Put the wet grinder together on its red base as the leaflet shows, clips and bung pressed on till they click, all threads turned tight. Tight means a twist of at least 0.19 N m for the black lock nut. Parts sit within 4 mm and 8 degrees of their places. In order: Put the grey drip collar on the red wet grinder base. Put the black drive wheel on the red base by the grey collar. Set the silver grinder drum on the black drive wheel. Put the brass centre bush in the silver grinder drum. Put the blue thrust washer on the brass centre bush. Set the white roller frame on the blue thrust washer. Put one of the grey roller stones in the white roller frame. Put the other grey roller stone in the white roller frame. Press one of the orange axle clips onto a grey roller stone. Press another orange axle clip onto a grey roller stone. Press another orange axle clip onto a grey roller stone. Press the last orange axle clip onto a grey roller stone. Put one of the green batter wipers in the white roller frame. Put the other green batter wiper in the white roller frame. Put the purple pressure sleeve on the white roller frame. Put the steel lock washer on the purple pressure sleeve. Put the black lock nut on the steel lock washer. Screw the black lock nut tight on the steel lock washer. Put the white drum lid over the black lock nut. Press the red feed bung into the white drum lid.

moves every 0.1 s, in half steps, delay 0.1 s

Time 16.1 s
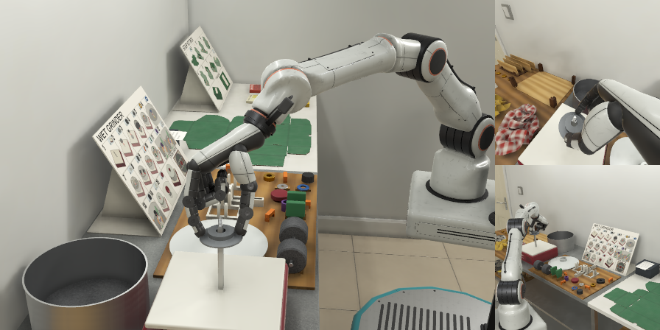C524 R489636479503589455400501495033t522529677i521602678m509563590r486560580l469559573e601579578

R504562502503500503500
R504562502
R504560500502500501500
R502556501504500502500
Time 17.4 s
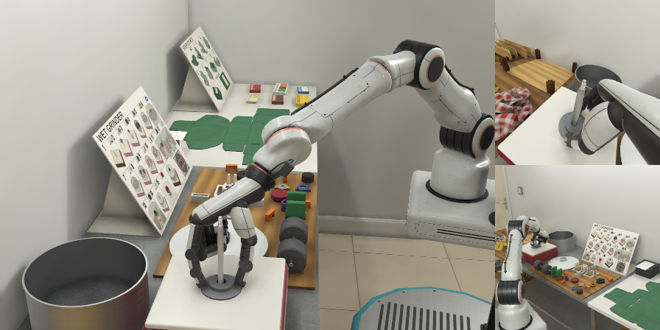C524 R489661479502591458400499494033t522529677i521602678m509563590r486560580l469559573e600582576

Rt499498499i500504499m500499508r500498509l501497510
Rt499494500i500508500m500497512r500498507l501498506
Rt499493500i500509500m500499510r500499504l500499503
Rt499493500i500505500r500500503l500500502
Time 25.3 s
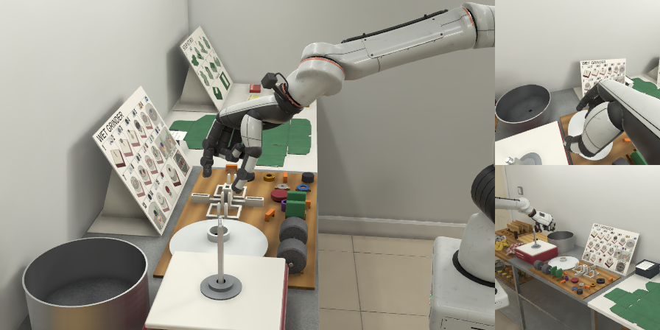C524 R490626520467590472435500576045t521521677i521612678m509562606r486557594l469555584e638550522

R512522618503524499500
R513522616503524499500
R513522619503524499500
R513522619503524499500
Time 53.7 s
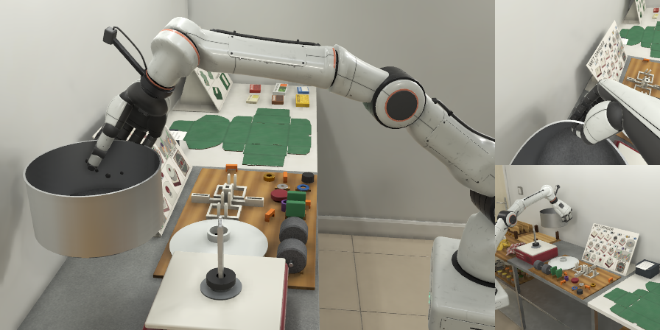C524 R428610507446572456479539589000t514553675i530567675m505580681r480583676l460574655e575579516

R542446480486464496500
R543450478486464496500
R542456480487466494500
R541462479487466494500
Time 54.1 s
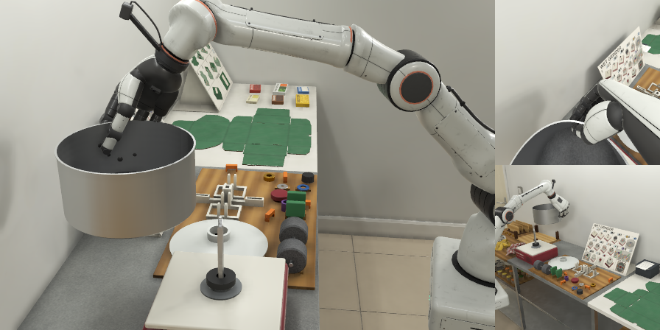C524 R436601501461572443455540580000t514553675i530567675m505580681r480583676l460574655e581573518

R541466477485464493500
R541466479486466491500
R543468478489466490500
R542472475489464490500
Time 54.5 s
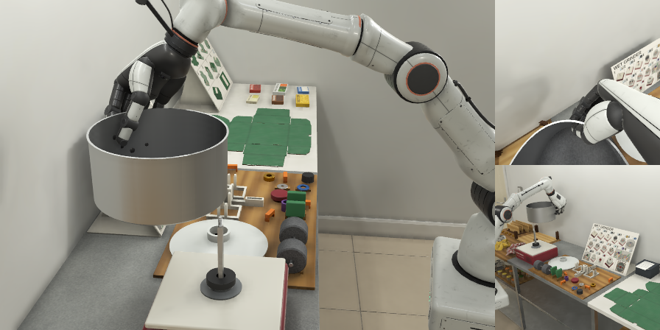C524 R444594495477571434436540565000t514553675i530567675m505580681r480583676l460574655e583571520

R542478475489464490500
R542484475490464489500
R542494475491466487500
R542508475491466487500
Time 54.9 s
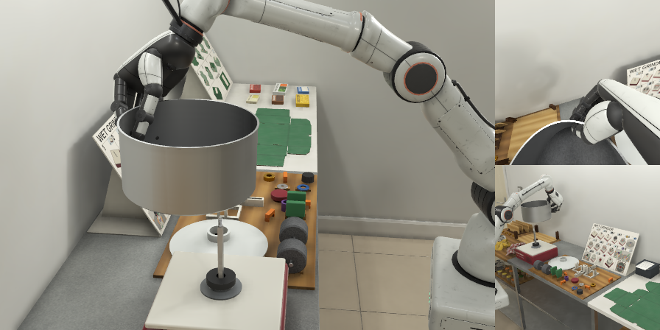C524 R452591488496571430420539545000t514553675i530567675m505580681r480583676l460574655e581572521

R539532478492470488500
R534548483493476486500
R525546489495486487500
R516530499495494487500
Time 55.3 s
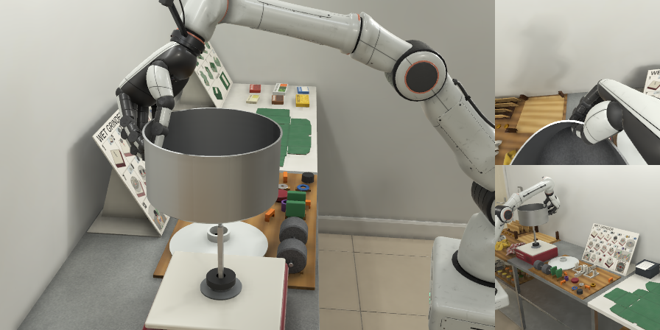C524 R458599483511571430412540527000t514553675i530567675m505580681r480583676l460574655e584570522

R512512503
R509500504
hold
hold
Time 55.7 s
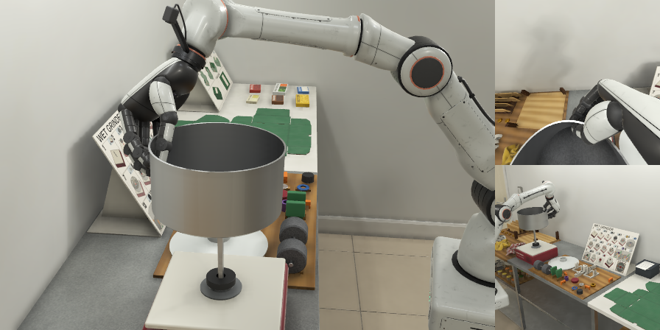C524 R459603482511570430412540526000t514553675i530567675m505580681r480583676l460574655e585569522

R507494503499500482500
R507494503498500479500
hold
R510494502
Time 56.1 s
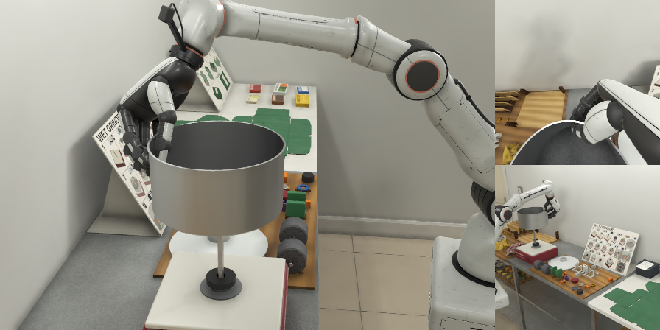C524 R459603482513570430413543526000t514553675i530567675m505580681r480583676l460574655e583571522

R510492502499500484500
hold
hold
R511496505498498486500
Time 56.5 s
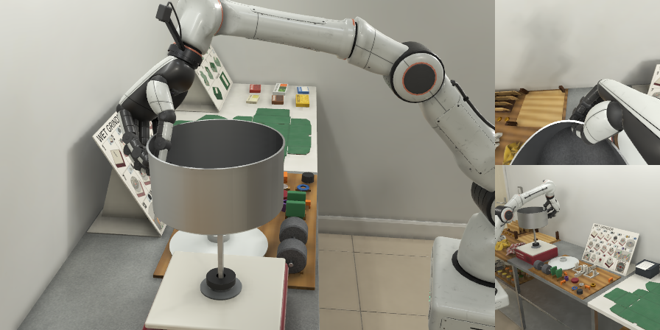C524 R459602482514570430414543526000t514553675i530567675m505580681r480583676l460574655e582572522

R511496505499498484500
hold
hold
R512494503498500486500
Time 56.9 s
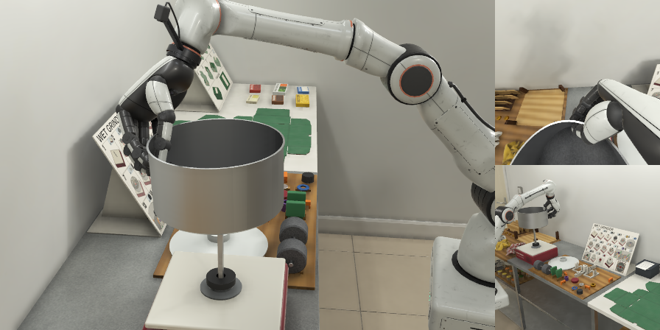C524 R459602482515570430414544526000t514553675i530567675m505580681r480583676l460574655e581573522

R512494503
R514492504
R518490504500500491500
R520494505501500494500
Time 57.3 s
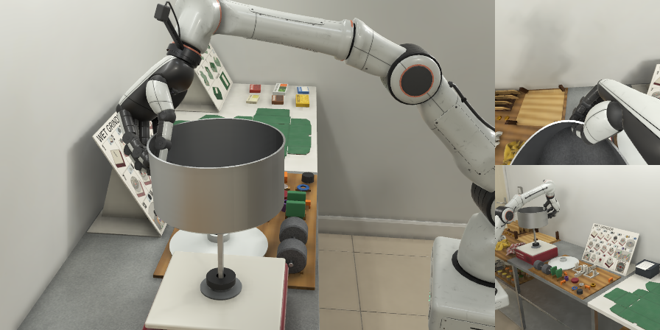C524 R459602482514571431414543527000t514553675i530567675m505580681r480583676l460574655e583571522

R516504503
R509516504
R507522503
R509522504
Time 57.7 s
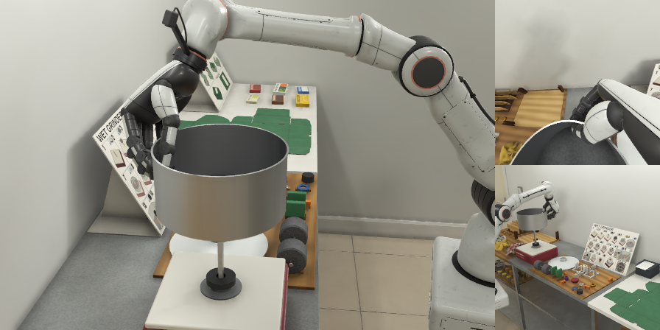C524 R460606482513571431413542527000t514553675i530567675m505580681r480583676l460574655e586568522

R509522504
R507522503
R507522503
R507520503
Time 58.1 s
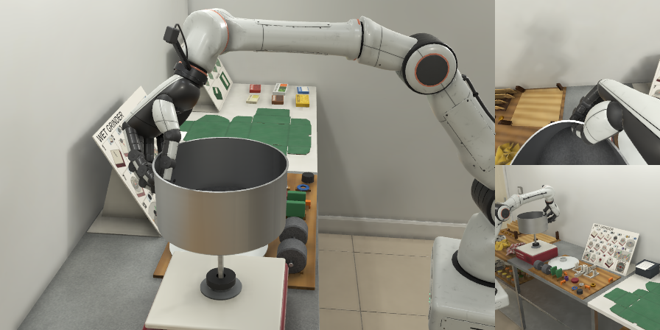C524 R460613482513571431413541527000t514553675i530567675m505580681r480583676l460574655e587567522

R507516503
R508510502
hold
R511506501
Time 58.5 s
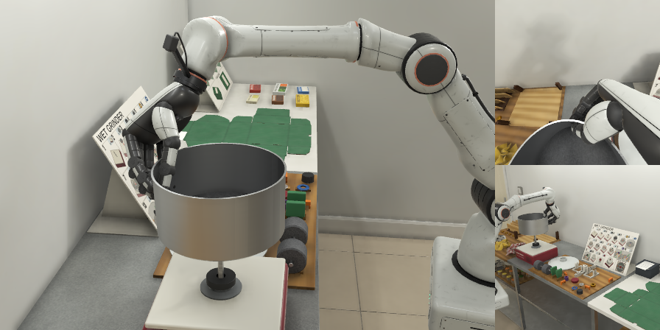C524 R460615483513571431413542527000t515554675i530568675m505580681r480583676l460573655e587568522

hold
R512504499
R512502499
R512498499
R510498498
R510498498
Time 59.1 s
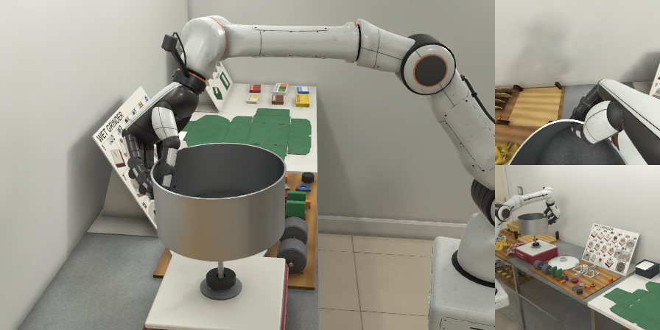C524 R460615483513571431413542527000t515554675i530568675m505580681r480583676l460573655e587568522

R511498496
hold
R512500497
R513500500
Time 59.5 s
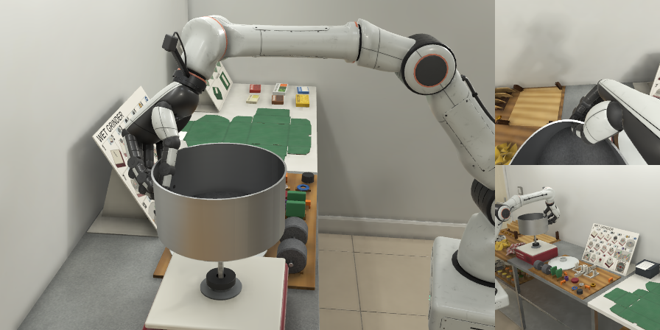C524 R460615483513572431413542527000t515554675i530568675m505580681r480583676l460574655e587568522

R515500500
R514500502
R512500503
R508502502
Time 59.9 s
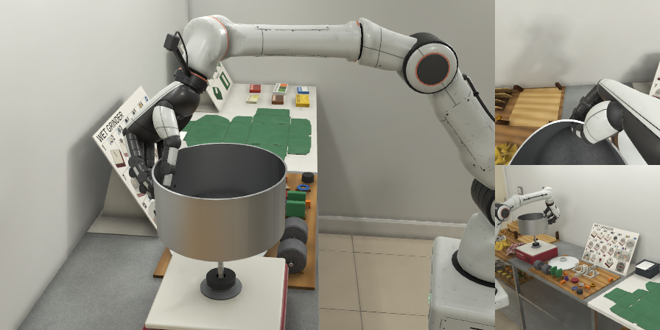C524 R460614483513571431413541527000t515554675i530568675m505580681r480583676l460574655e588567522

hold
R507500499
hold
R508498497
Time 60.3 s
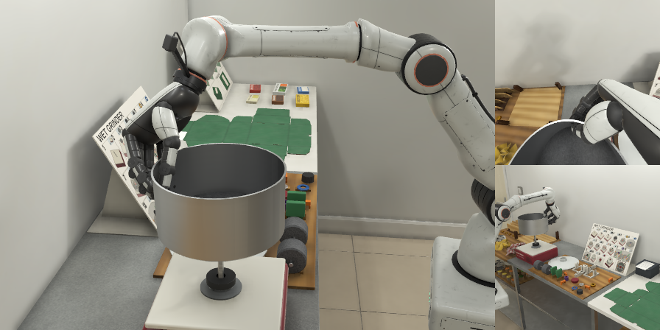C524 R460615483513571431413542527000t515554675i530568675m505580681r480583676l460574655e587568522

R509498495
R511498496
R512500499
R513500501
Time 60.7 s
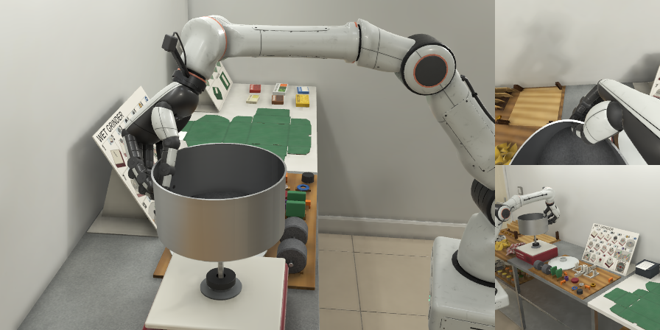C524 R460615483513572431413542527000t515554675i530568675m505580681r480583676l460574655e587568522

R512502503
R511504501
R512506499
hold
R512504499t509533487i499490495l501498500
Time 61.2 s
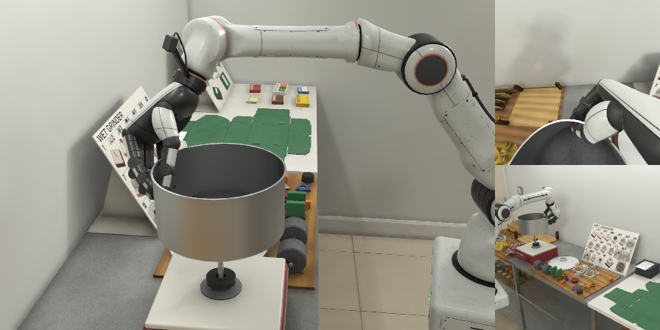C524 R460615483513571431413542527000t515554675i530568675m505580681r480583676l460573655e587568522

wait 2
R512500499
R512498499
R511498496
R509498495
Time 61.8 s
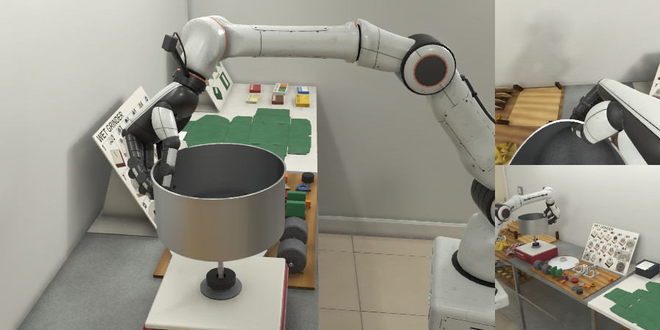C524 R460615483513571431413542527000t515554675i530568675m505580681r480583676l460574656e587568522

R511498494
R513498495
R515500496
R518500499
